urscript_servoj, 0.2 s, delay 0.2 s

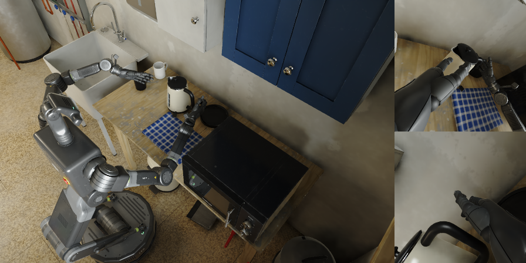R joints 46 13 -33 63 51 -4 69, 729 -68 996, 50 87 3, 87 -50 4, 0, tips 64 96 80, 23 80 105, 5 84 111, -14 78 106, -32 68 91. L joints 76 60 -65 95 116 -49 50, 530 171 1093, -17 -90 -41, -96 7 26, 49, tips 69 -88 87, 34 -146 93, 6 -157 98, -23 -148 93, -49 -124 82. Torso joints 292. Camera -132 -910 2261, 44 42 -80, 68 -73 0
servoj([0.8053, 0.2308, -0.5705, 1.1052, 0.8935, -0.0765, 1.2083]) # right
rq_move(255) # right
set_thumb([0.064, 0.096, 0.080]) # right
set_index([0.023, 0.080, 0.105]) # right
set_middle([0.005, 0.084, 0.111]) # right
set_ring([-0.014, 0.078, 0.106]) # right
set_little([-0.032, 0.068, 0.091]) # right
servoj([1.3303, 1.0519, -1.1312, 1.6515, 2.0223, -0.8467, 0.8718]) # left
rq_move(126) # left
set_thumb([0.069, -0.088, 0.087]) # left
set_index([0.034, -0.146, 0.093]) # left
set_middle([0.006, -0.157, 0.098]) # left
set_ring([-0.023, -0.148, 0.093]) # left
set_little([-0.049, -0.124, 0.082]) # left
set_torso([0.292])

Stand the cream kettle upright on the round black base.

servoj([0.8650, 0.1434, -0.5902, 0.9836, 0.8800, -0.0393, 1.1897]) # right
servoj([1.3308, 1.0520, -1.1315, 1.6525, 2.0216, -0.8464, 0.8730]) # left
set_thumb([0.068, -0.088, 0.087]) # left
set_index([0.035, -0.145, 0.094]) # left
set_ring([-0.023, -0.148, 0.094]) # left
set_little([-0.050, -0.124, 0.082]) # left
